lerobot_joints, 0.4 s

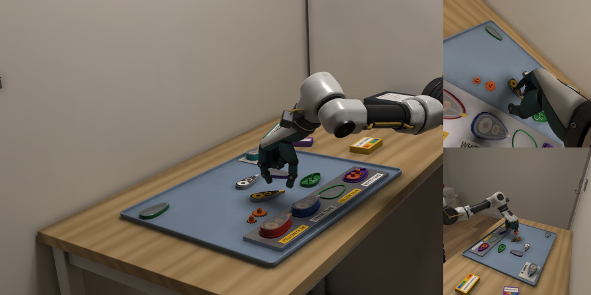R joints 19 9 83 -25 -86 65, 490 -389 65, -1 0 -100, 36 -93 -1, 23, tips 15 20 124, 15 73 125, 7 43 73, -10 40 65, -21 39 59. Torso joints 387. Base. Camera 1170 617 546, -45 -84 -31, -86 50 -8
{"j1.pos": 18.9, "j2.pos": 9.2, "j3.pos": 83.3, "j4.pos": -24.9, "j5.pos": -86.5, "j6.pos": 65.3, "grip.pos": 24, "thumb_x.pos": 15.2, "thumb_y.pos": 20.3, "thumb_z.pos": 124.3, "index_x.pos": 15.3, "index_y.pos": 72.7, "index_z.pos": 124.8, "middle_x.pos": 6.6, "middle_y.pos": 43.2, "middle_z.pos": 73.4, "ring_x.pos": -10.0, "ring_y.pos": 40.1, "ring_z.pos": 65.2, "little_x.pos": -21.4, "little_y.pos": 39.1, "little_z.pos": 58.9, "t1.pos": 386.9, "forward.pos": 0.0, "left.pos": 0.0, "turn_left.pos": 0.0}

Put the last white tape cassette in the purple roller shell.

{"j1.pos": 19.7, "j2.pos": 21.5, "j3.pos": 78.4, "j4.pos": -12.5, "j5.pos": -81.3, "j6.pos": 64.0, "grip.pos": 26, "thumb_x.pos": 15.1, "thumb_y.pos": 18.9, "thumb_z.pos": 124.8, "index_x.pos": 14.8, "index_y.pos": 74.6, "index_z.pos": 125.3, "middle_x.pos": 6.6, "middle_y.pos": 43.2, "middle_z.pos": 74.7, "ring_x.pos": -9.9, "ring_y.pos": 40.2, "ring_z.pos": 66.9, "little_x.pos": -21.3, "little_y.pos": 38.3, "little_z.pos": 59.4, "t1.pos": 387.0, "forward.pos": -0.2, "left.pos": 0.0, "turn_left.pos": 0.0}
